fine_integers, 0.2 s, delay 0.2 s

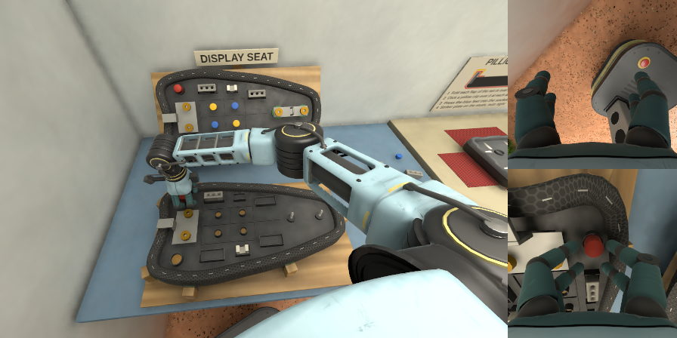R 533 -24 888, 8 -4 -100, 91 -40 9, 36, tips 18 -26 130, 19 26 131, -19 21 130, -19 -21 130. L 64 319 485, 0 0 -100, 48 -88 0, 112, tips 19 66 131, 19 -66 131, -19 -66 131, -19 66 131. Base. Head -29 50. Camera 120 -36 1452, 56 -31 -77, -48 -88 0
53299,-2382,88830,25644,16819,744,3624,1840,-2613,13042,1857,2631,13097,-1857,2110,12988,-1857,-2086,12976,6357,31875,48497,30439,7744,-29,11170,1857,6610,13105,1857,-6606,13105,-1857,-6606,13105,-1857,6613,13102,0,0,0,-5007,8719

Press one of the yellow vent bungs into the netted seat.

52764,-3693,92192,25782,16592,716,3519,1840,-2619,13156,1857,2603,13093,-1857,2539,13083,-1857,-2517,13072,6379,31882,48454,30453,7748,-15,11170,1857,6610,13104,1857,-6606,13105,-1857,-6606,13105,-1857,6614,13101,-5,-5,1,-5005,8719
